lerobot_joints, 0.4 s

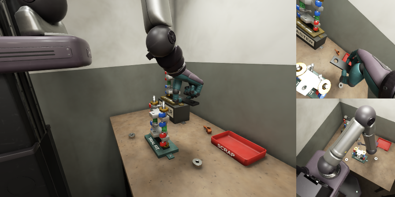R joints 21 53 -11 120 -54 -40 24, 448 -125 201, 1 7 -100, 99 13 2, 13, tips 18 27 107, 17 65 108, 6 45 62, -10 42 56, -22 42 51. Torso joints 902. Base. Camera 165 -512 372, 33 89 -30, 93 -36 -6
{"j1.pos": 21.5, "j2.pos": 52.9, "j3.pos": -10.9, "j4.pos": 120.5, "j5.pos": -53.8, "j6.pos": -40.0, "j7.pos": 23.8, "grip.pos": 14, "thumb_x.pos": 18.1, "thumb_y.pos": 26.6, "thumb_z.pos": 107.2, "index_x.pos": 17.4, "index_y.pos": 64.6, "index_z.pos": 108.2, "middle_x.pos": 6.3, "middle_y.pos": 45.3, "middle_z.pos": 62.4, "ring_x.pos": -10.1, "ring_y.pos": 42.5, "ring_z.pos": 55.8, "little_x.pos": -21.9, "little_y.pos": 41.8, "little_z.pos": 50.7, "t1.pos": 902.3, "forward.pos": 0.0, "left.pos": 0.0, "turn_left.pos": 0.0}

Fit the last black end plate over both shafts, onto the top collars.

{"j1.pos": 12.5, "j2.pos": 46.9, "j3.pos": -11.8, "j4.pos": 136.7, "j5.pos": -33.6, "j6.pos": -45.3, "j7.pos": 15.1, "grip.pos": 0, "thumb_x.pos": 18.1, "thumb_y.pos": 37.3, "thumb_z.pos": 102.0, "index_x.pos": 19.7, "index_y.pos": 51.0, "index_z.pos": 101.4, "middle_x.pos": 6.3, "middle_y.pos": 44.6, "middle_z.pos": 63.2, "ring_x.pos": -10.1, "ring_y.pos": 43.1, "ring_z.pos": 55.8, "little_x.pos": -21.4, "little_y.pos": 41.5, "little_z.pos": 50.9, "t1.pos": 902.3, "forward.pos": 0.0, "left.pos": 0.0, "turn_left.pos": 0.0}
